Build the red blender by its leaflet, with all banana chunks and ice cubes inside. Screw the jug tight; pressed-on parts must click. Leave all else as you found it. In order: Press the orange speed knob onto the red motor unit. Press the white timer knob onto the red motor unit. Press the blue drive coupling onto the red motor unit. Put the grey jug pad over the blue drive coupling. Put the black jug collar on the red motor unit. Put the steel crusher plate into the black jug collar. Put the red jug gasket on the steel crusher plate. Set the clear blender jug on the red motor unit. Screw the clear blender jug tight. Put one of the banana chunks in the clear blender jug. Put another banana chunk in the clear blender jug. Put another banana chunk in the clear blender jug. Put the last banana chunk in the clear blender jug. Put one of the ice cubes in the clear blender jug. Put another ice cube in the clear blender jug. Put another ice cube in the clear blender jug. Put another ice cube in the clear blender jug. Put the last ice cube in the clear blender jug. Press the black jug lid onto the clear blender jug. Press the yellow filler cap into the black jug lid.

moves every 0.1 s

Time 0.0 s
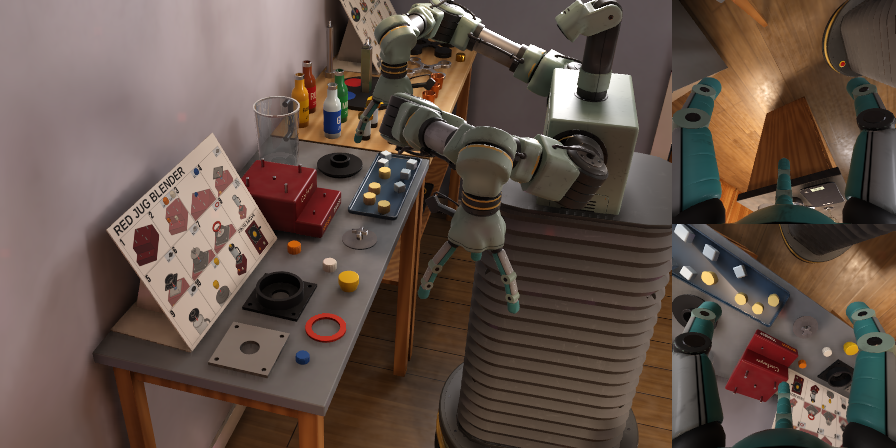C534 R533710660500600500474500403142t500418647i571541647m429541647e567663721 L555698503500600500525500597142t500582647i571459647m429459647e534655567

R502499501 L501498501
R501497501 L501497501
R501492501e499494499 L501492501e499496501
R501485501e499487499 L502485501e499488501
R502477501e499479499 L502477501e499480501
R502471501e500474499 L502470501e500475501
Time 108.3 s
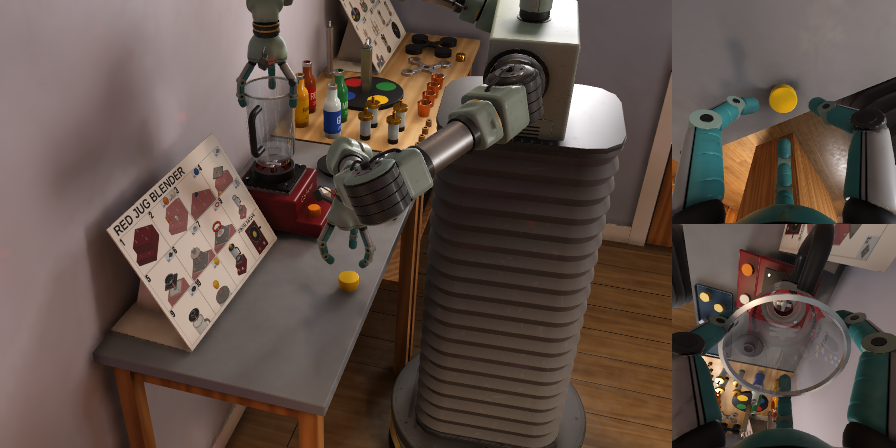C534 R462689667500600500415500553113t500436647i556534647m445533647e524627703 L507748591500600500523500597064t500540646i535480647m466480646e518667525

hold
hold
R503498500
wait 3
Ri453476492m547477491
hold
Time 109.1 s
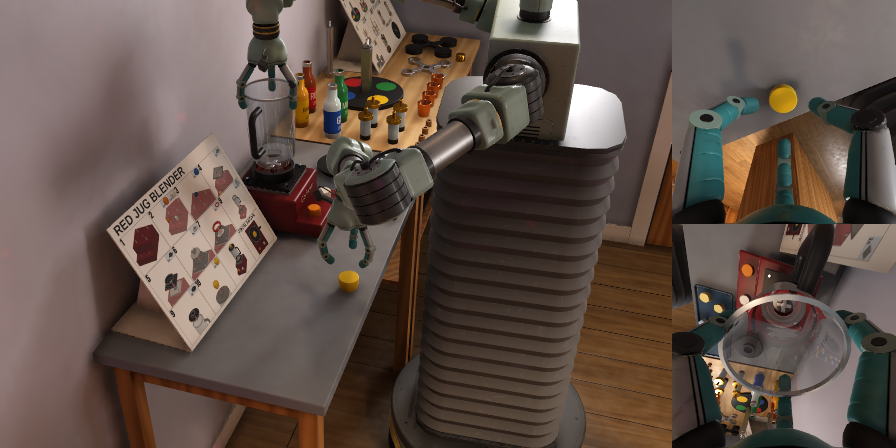C534 R462690667500600500415500553113t500436647i556534647m445534647e523628703 L507748591500600500523500597064t500540646i535480647m466480646e518667525

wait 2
R502499501
R502502502
R502504502
R502504502
R502504501
R503503501
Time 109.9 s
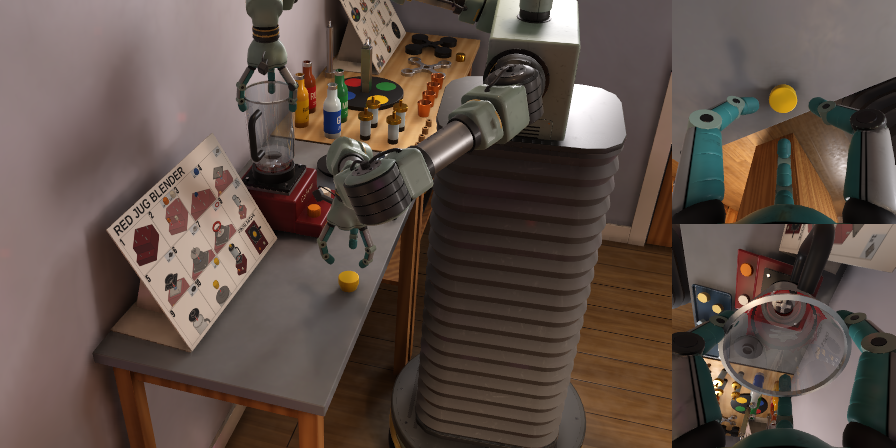C534 R461692667500600500415500553113t500436647i556534647m445534647e523629703 L507748591500600500523500597064t500540646i535480647m466480646e518667525

R503503501
R503502501
R503503501i452477491
R502503501
R502503501
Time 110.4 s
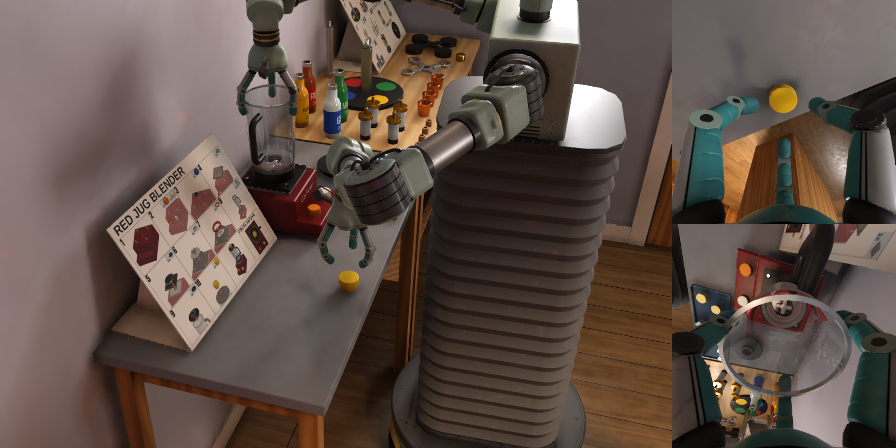C534 R462694667500600500415500552113t500437647i556534647m445534647e523631704 L507748591500600500523500597064t500540646i535480647m466480646e518667525

R502503501
R503497501
R502497501
hold
hold
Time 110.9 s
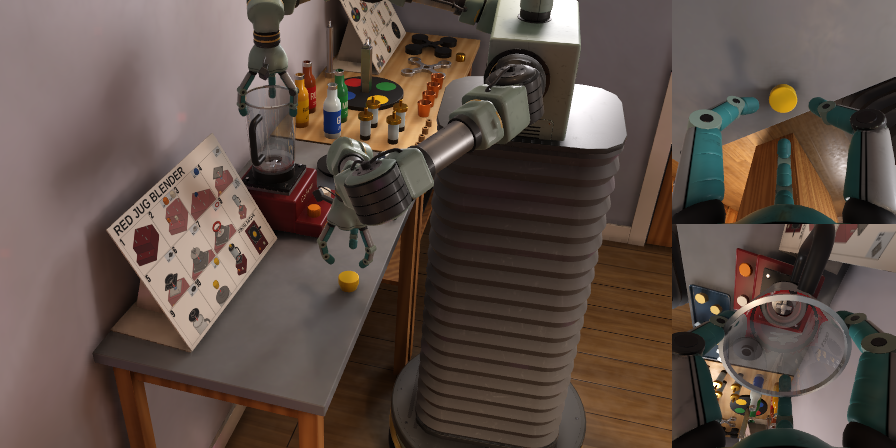C534 R462695667500600500415500552113t500437647i556534647m445534647e523631704 L507748591500600500523500597064t500540646i535480647m466480646e518667525

hold
hold
R502498501500511500500
R502499501500524500500
R502500501500541500500
R502501501500551501500
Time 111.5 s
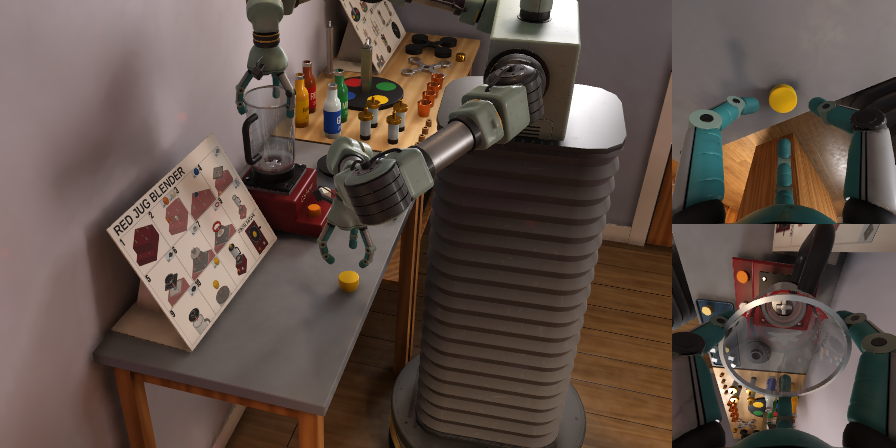C534 R462695667500600500428500570113t500437647i556534647m445534647e523631703 L507748591500600500523500597064t500540646i535480647m466480646e518667525

R502501502500558501500
R502501502500561500500
R502500502499563500500
R501500502499563500500
R502500502499563501500
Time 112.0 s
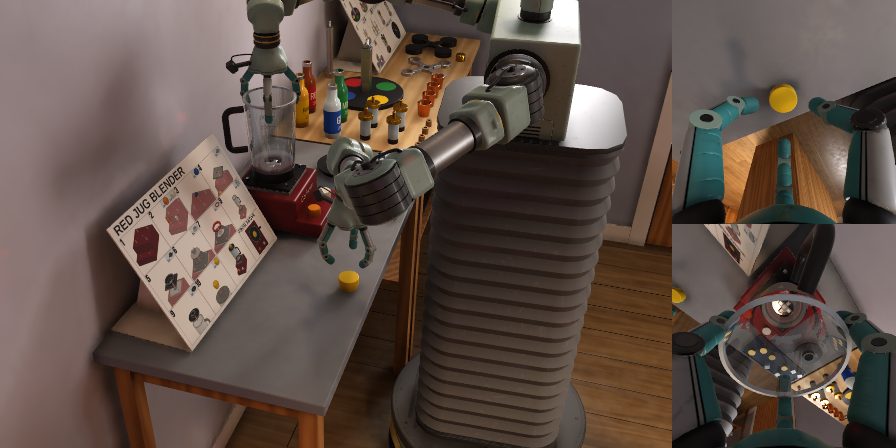C534 R462695667500600500508500600113t500437647i556534647m445534647e523632704 L507748591500600500523500597064t500540646i535480647m466480646e518667525

R502500502500563501500
R502500502500563501500
R502500502499563500500
R502500502499563501500
R502500502499563501500
